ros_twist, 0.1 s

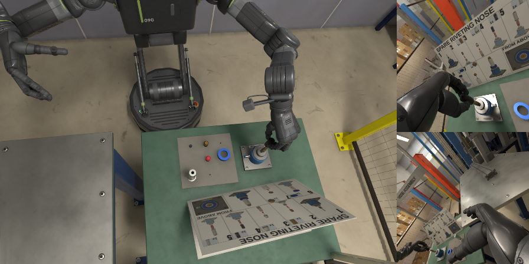R 432 -284 386, 35 91 -24, 91 -39 -13, 96, tips 15 -12 123, 21 106 124, 4 106 125, -13 107 122, -28 104 102. L 635 290 200, 2 1 -100, -95 -30 -2, 13, tips 14 -31 125, 24 -58 126, 6 -59 125, -10 -42 56, -22 -42 51. Base. Camera 825 -33 911, -33 13 -93, 17 98 7

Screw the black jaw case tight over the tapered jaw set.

right_twist: {linear: {x: 0.000, y: 0.000, z: 0.000}, angular: {x: 0.00, y: 0.00, z: 0.00}}
right_gripper: {position: 0.096}
right_thumb: {thumb_x: 0.000, thumb_y: 0.000, thumb_z: 0.000}
right_index: {index_x: 0.000, index_y: 0.000, index_z: 0.000}
right_middle: {middle_x: 0.000, middle_y: 0.000, middle_z: 0.000}
right_ring: {ring_x: 0.000, ring_y: 0.000, ring_z: 0.000}
right_little: {little_x: 0.000, little_y: 0.000, little_z: 0.000}
left_twist: {linear: {x: -0.003, y: 0.005, z: -0.011}, angular: {x: 0.00, y: 0.00, z: 0.00}}
left_gripper: {position: 0.001}
left_thumb: {thumb_x: 0.000, thumb_y: 0.000, thumb_z: 0.000}
left_index: {index_x: 0.000, index_y: 0.000, index_z: 0.000}
left_middle: {middle_x: 0.000, middle_y: 0.000, middle_z: 0.000}
left_ring: {ring_x: 0.000, ring_y: 0.000, ring_z: 0.000}
left_little: {little_x: 0.000, little_y: 0.000, little_z: 0.000}
cmd_vel: {linear: {x: 0.000, y: 0.000}, angular: {z: 0.00}}
